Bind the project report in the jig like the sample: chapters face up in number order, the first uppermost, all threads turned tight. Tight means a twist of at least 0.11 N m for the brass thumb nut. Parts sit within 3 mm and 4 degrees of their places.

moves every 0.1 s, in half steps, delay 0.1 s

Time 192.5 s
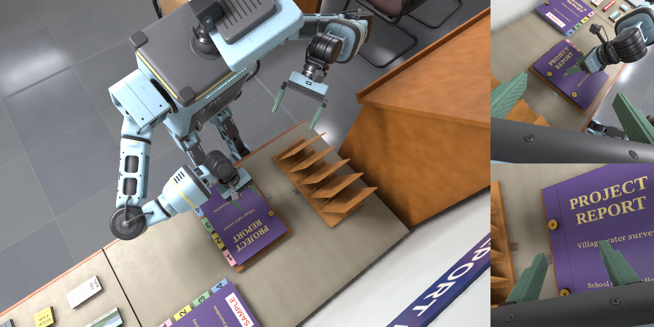C565 R498767339543587475422521441066e412726308 L530698378462564434410493544110e591697472

hold
R500500500
hold
hold
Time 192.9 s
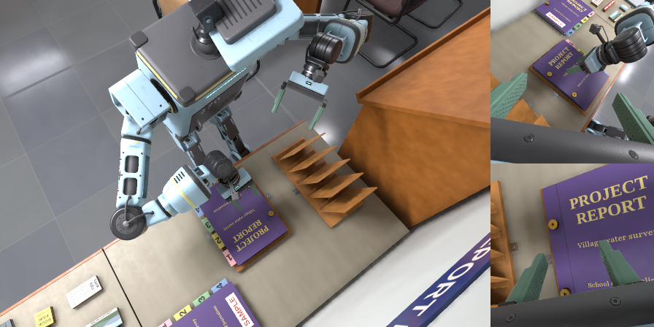C565 R498767339543587475422521441066e412726308 L530698378462564434410493544110e591697472

hold
hold
hold
hold
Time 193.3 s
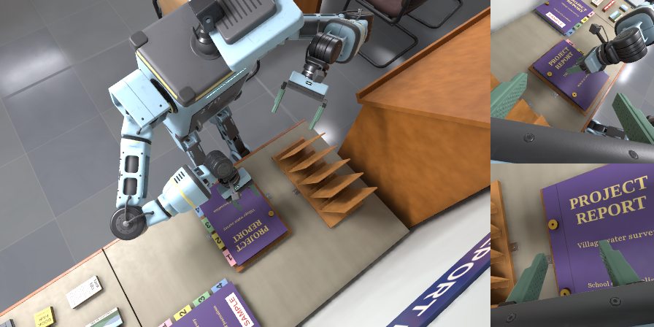C565 R498767339543587475422521441066e412726308 L530698378462564434410493544110e591697472

done
